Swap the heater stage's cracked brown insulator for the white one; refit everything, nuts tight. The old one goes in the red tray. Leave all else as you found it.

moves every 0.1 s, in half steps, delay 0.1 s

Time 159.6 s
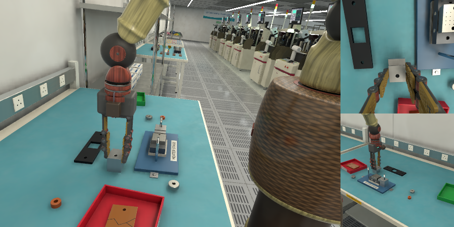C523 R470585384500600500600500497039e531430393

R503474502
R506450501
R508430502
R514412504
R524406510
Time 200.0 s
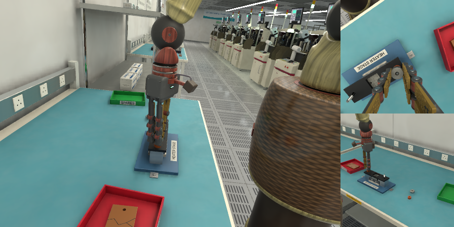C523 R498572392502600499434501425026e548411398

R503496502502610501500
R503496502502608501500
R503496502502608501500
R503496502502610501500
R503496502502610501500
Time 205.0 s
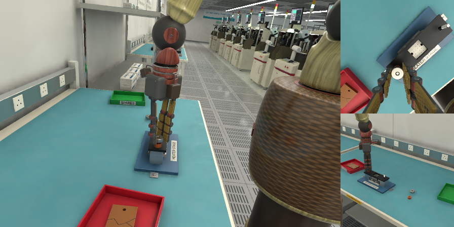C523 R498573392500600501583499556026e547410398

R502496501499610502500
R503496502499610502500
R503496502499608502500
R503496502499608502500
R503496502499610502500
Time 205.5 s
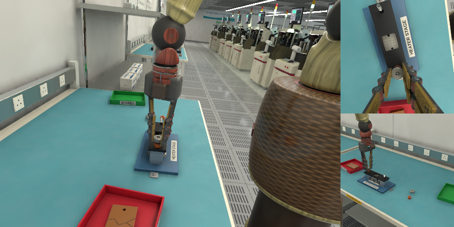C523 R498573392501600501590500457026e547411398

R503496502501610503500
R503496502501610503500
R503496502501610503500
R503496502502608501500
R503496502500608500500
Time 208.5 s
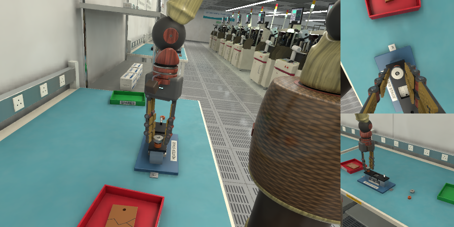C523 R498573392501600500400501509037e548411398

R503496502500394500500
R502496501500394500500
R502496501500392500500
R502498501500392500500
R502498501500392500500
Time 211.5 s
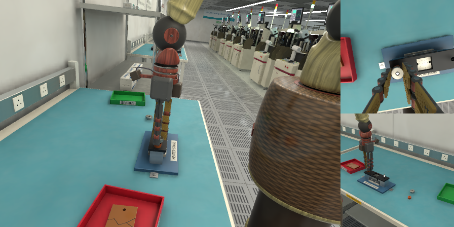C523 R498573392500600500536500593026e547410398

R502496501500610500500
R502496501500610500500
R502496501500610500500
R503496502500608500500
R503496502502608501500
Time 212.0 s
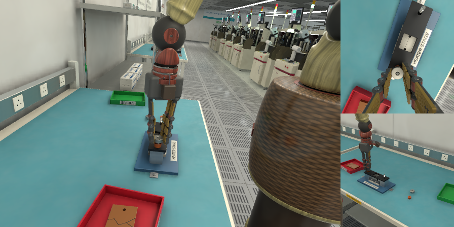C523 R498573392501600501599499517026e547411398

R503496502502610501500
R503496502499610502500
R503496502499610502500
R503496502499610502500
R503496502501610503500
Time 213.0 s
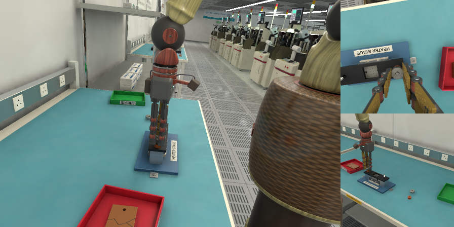C523 R498573392502600501467501406026e547411398

R503496502501608503500
R503496502500610500500
R502496501499610502500
R502496501499608502500
R502496501499608502500
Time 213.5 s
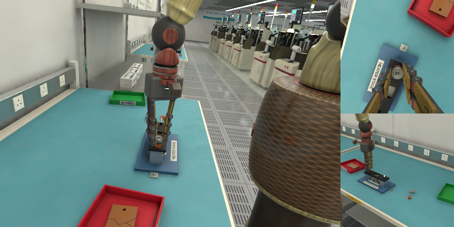C523 R498573392501600500402501480026e548411398

R502496501501610503500
R502496501502610501500
R502496501502608501500
R502496501501608503500
R502496501501600503511
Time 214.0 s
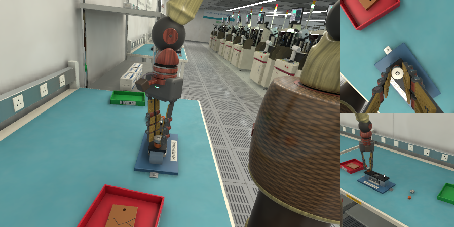C523 R498573392501600500433501574026e548411398

R502496501502556501500
R502496501502502501500
R503496502500448500500
R504498500500410500500
R503498502500394500500
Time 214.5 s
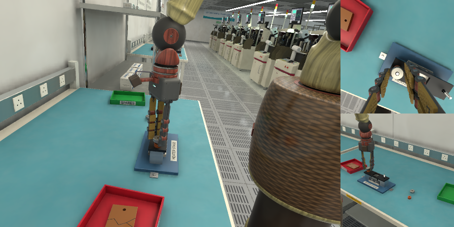C523 R498573392501600500439501579037e548411398

R503496502500392500500
R503496502500392500500
R503496502500392500500
R502496501500394500500
R502496501500394500500
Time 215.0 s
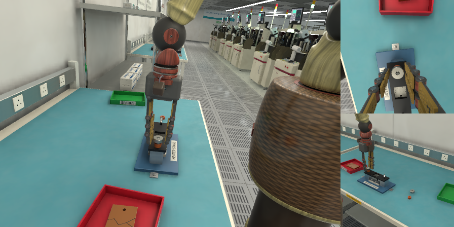C523 R499573392501600500401501489037e548411398

R502496501500392500500
R503498502500392500500
R503498502501392498500
R502496501501392498500
R499496502500392500500
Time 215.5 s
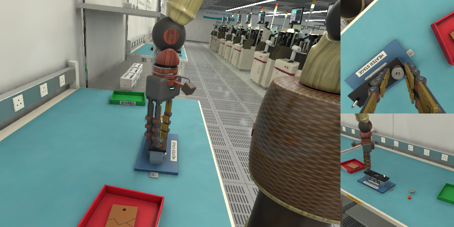C523 R499573392502600501457501410037e547411398

R502496501500392500500
R503496502500394500500
R502496501500394500500
R502498501500392500500
R502498501500392500500
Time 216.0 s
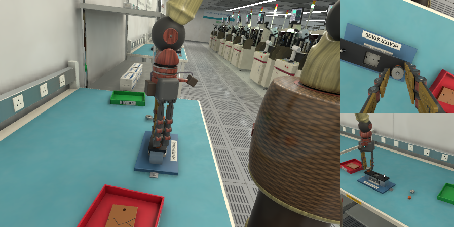C523 R498573392501600501554500416037e547411398

R502496501500392500500
R503496499500392500500
R504496500500392500500
R504498500500392500500
R502496501500394500500
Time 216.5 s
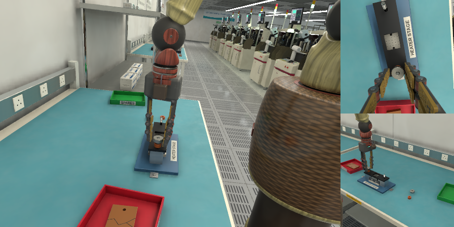C523 R498573392500600501600500503037e547411398

R504496500500394500500
R504496500500392500500
R504498500500392500476
R502498501500392500500
R503496502500400500500
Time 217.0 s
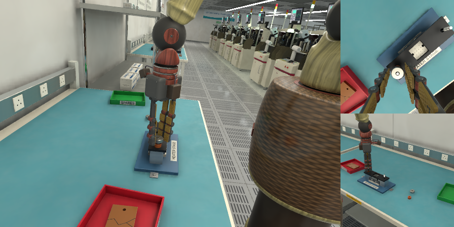C523 R498573392500600500550500587037e547411398

R504496500500438500500
R504496500500478500500
hold
hold
hold
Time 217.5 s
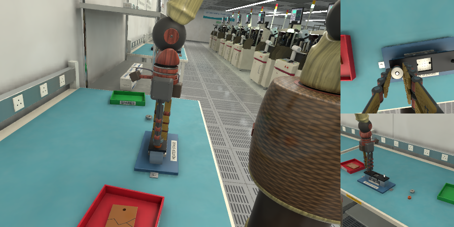C523 R498573392501600500513500599027e547411398

hold
R500496500502546501500
R500496500501592503500
R500496500499608502500
R500496500499610502500
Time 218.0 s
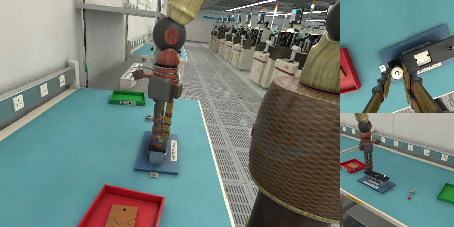C523 R498573392500600501554499584026e547411398

R501496503499610502500
R501496503499610502500
R501496503499610502500
R501496503501608503500
R501496503501608503500
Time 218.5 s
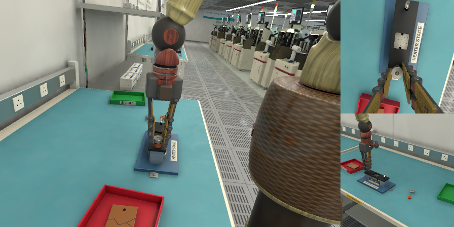C523 R498573392501600501600499496026e547411398

R501496503501610503500
R502496504501610503500
R502496504501608503500
R502496504501608503500
R502496504502608501500
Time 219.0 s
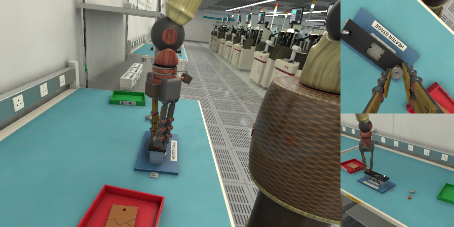C523 R498573392501600500548500412026e547411398

R502496504502610501500
R503496502502610501500
R505496503502608501500
R505496503502608501500
R505496503502610501500
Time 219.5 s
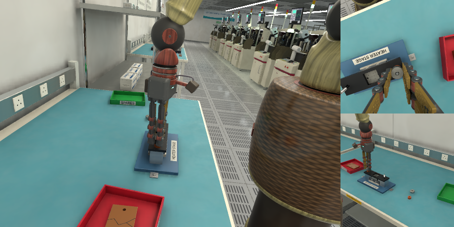C523 R498573392501600500449501414026e547411398

R503496502502610501500
R504496500502608501500
R504496500500608500500
R504496500500608500500
R504496500500610500500
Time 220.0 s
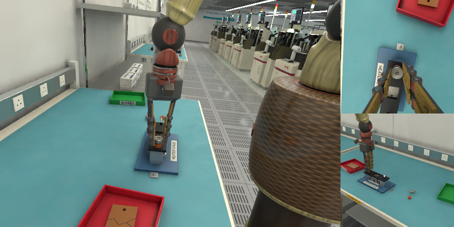C523 R498573392501600500400501500026e548411398

R504496500499610502500
R503496499499608502500
R503496499500608500500
R503496499500600500511
R503496499500556500500
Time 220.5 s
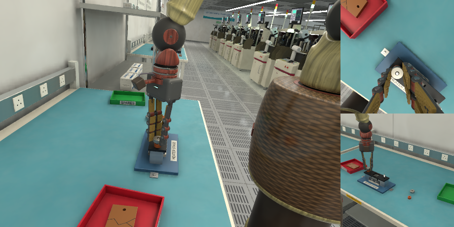C523 R498573392501600500448500585026e548411398

R502496501500472500500
hold
hold
hold
hold
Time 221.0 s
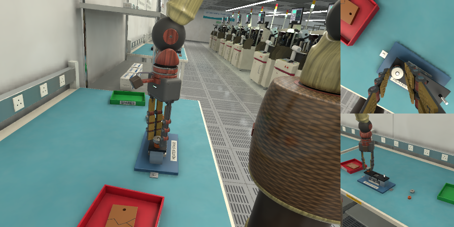C523 R498573392501600500444500583037e548411398

hold
R504498500500498500500
R504498500500482500500
R503496502500460500500
R502496501500436500500
R502496501500418500500
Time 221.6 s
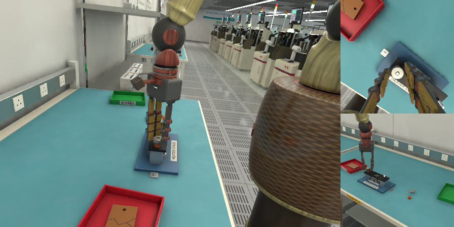C523 R498573392501600500428501569037e547411398

R503496502500410500500
R503496502500408500500
R503496502498408499500
R502496501498408499500
R502498501499408502500
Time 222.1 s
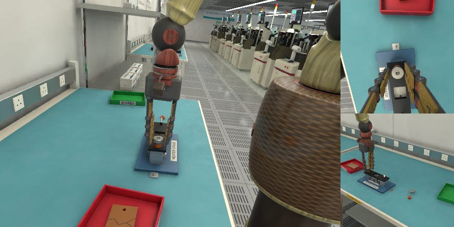C523 R499573392502600500400502491037e547411398

R503498502500414500500
R503496502500448500500
R502496501500482500500
hold
R502496501500500500477
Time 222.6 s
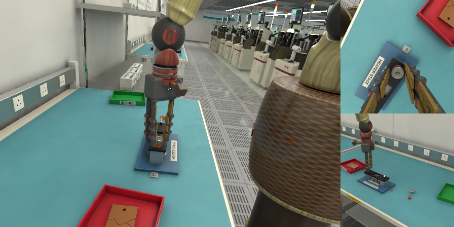C523 R499573392502600500417501444037e547411398

hold
hold
hold
hold
hold
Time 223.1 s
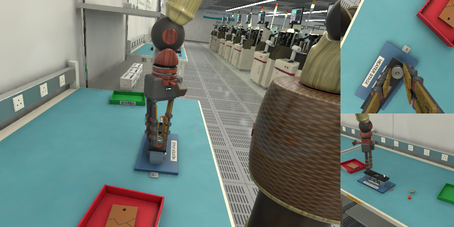C523 R498573392501600500417501444028e547411398

hold
hold
hold
hold
R504496500500520500500
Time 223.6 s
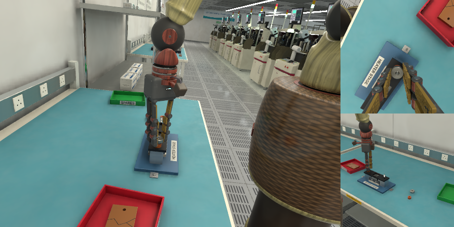C523 R498573392501600500417501444027e547411398

R504496500500540500500
R503496502500546500500
R502496504500548500500
R503496502500492500500
hold
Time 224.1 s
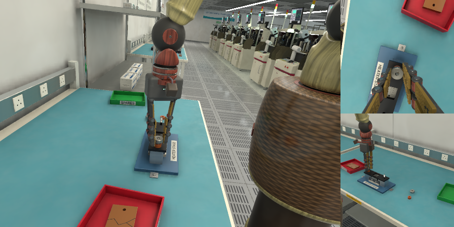C523 R498573392501600500407501464027e548411398

hold
hold
hold
R504496500500498500514
hold
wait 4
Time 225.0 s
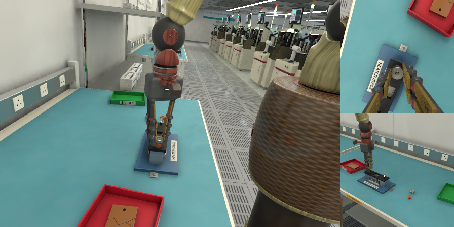C523 R499573392501600500408501460032e548411398

hold
hold
R502494501
R502482501
R502468504500498500500
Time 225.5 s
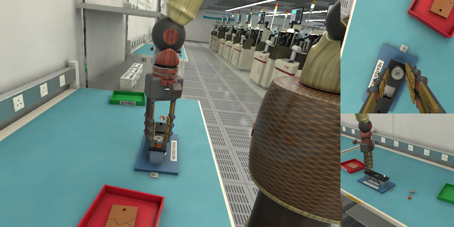C523 R499573392501600500408501460040e548410398

R502456508500496500500
R504454521500492500500
R505468551500484500500
R506486582500478500494
R504496601500476500500
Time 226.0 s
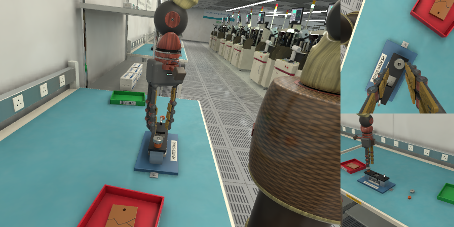C523 R499564399501600500413501451040e553405405

R505498611501474498500
R505498614503472499500
R506498612503472502500
R506498612503472502500
R506498612503472499500
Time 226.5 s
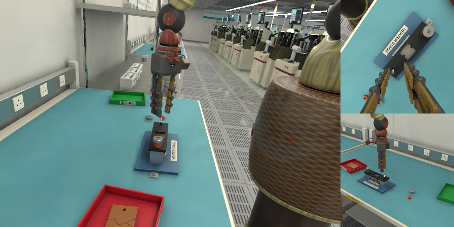C523 R499564429501600499428500431034e554405421

R504502613503470499500
R504508613502470501500
R505516611502468501500
R505526607504466500500
R506542598504464500500
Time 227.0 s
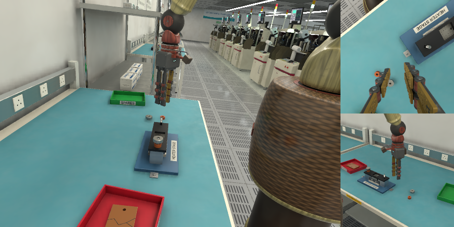C523 R500567460500600499451499413034e552411438

R504558585503464499500
R503570562502466501500
R502572540503472502500
R502556520503480502500
R502534504502488501500
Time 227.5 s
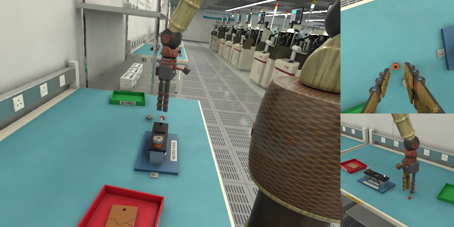C523 R501584478501600500478500402034e546425450

R501514498
hold
R501498498
R503498499
hold
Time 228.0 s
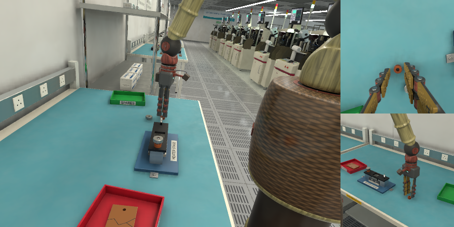C523 R501588478500600500482500402034e545427451

hold
R501496498
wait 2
R501500498
R501508498
R502516497500500500482
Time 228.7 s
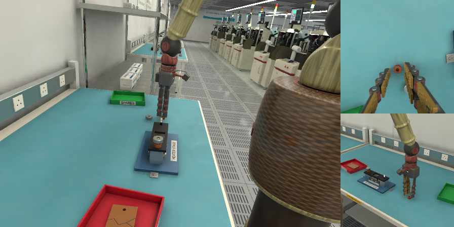C523 R500588477500600500482500402034e545427451

R504518498
R503514499
R502506501
hold
hold
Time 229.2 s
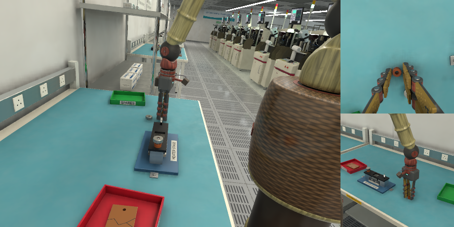C523 R500592477500600500482500402020e544430451

hold
hold
R501498498500500500495
hold
hold
hold
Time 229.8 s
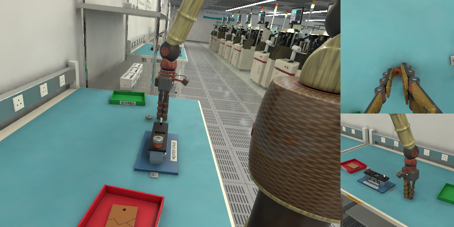C523 R500592477500600500482500402019e544430451

R503484499500498500500
R503470499500494500500
R502446497500484500500
R501428491500474500500
R501420482501468498500
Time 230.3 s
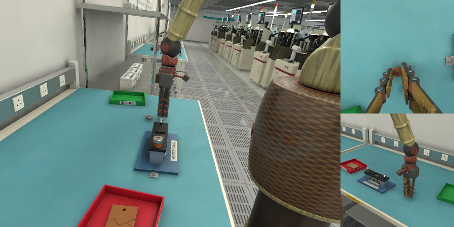C523 R500584476500600501490501400019e547422449

R502422473501466498500
R500432463500466500500
R499442453498466499500
R499452442499466497500
R498462432500464500500
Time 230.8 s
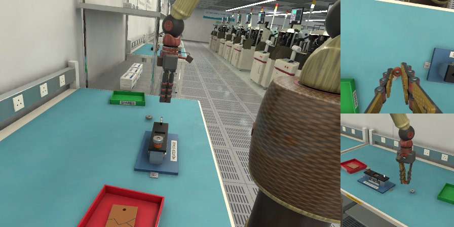C523 R500566467500600501523501403019e554409438

R499476418500464500500
R500488408498466499500
R501498403498466499500
R500502405497466501500
R500508412497466501500
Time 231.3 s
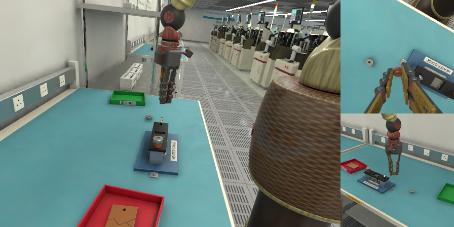C523 R499562443500600502554501416019e554405424

R502514425498470499500
R500518452498478499500
R501516478497486501500
R501508494499492502500
R503500499499498502500
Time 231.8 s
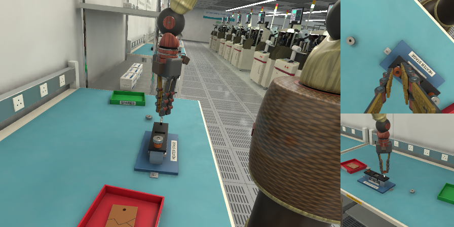C523 R499567428500600501571500429019e551407419

hold
hold
R503498502
R503502502
R502504501
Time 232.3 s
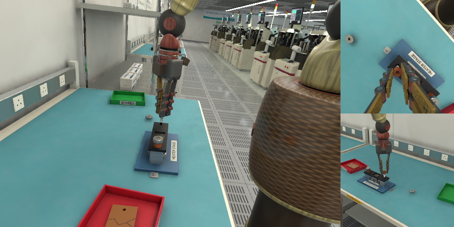C523 R499567428500600501571501429019e551407419

R502506501
R503508502
R504508500
R503508499
R502510501
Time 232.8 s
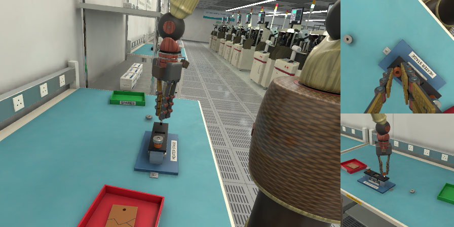C523 R499570428500600501571500429019e550409419

R502508501
R502508501
R503508499
R503508499
R502508501
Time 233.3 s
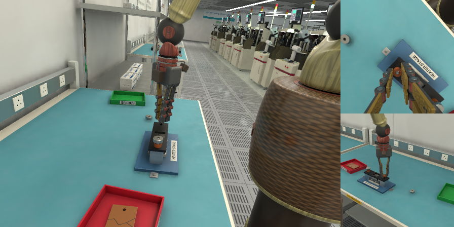C523 R499573428500600501571500429019e548411419

R502508501
R502508501
R502506501
R503506499
hold
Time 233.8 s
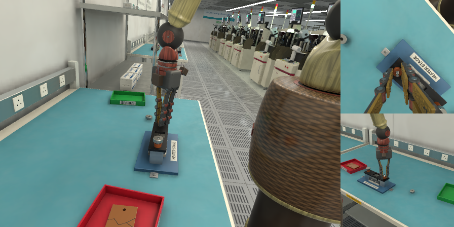C523 R499576428500600501571500429019e546413420

hold
R502496501
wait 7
R503496502500500500513
hold
hold
hold
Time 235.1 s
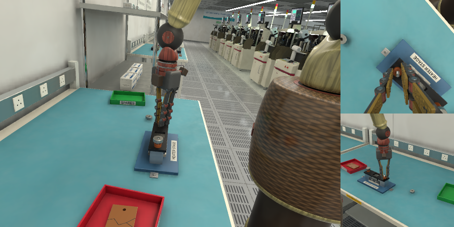C523 R499576428500600501571500429019e546413420

hold
hold
hold
hold
R503494499
R503484499
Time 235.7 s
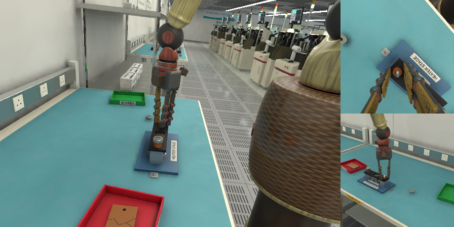C523 R499576428500600501571500429032e546413420

R502470501
R501454503500496500500
R497448512500490500500
R490462541500478500500
R483482569500468500510
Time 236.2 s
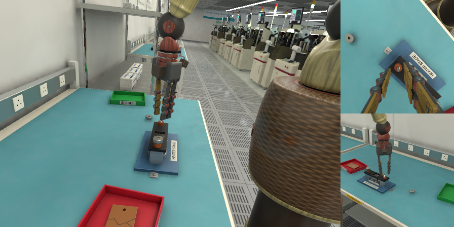C523 R498567430500600501575501434032e551407421

R472494592500460500500
R468498604500456500500
R471504606501454498500
R473512602503450499500
R475534594502444501500
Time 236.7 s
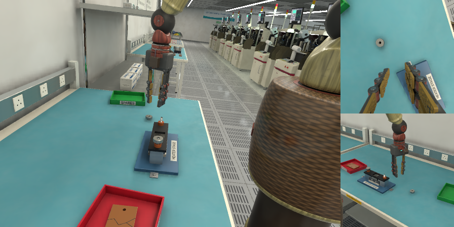C523 R490567456501600500595499468042e547413436

R477554579502442501500
R484570555503448502500
R493574533503456502500
R500556512502470501500
R502534501502482501500
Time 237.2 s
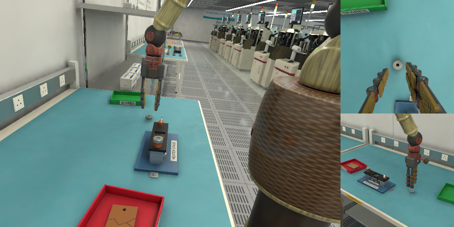C523 R485584473501600500599500515042e539429446

R504512498
R504502498
hold
hold
R502506501
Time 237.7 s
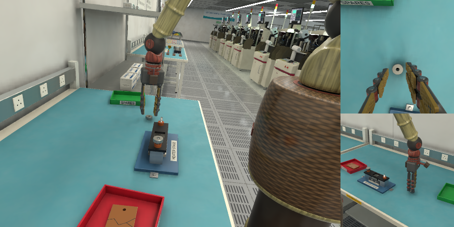C523 R485587472500600500598500520042e539430446

R503512502
R504516500
R502516501499500502481
R503514499
R503510499
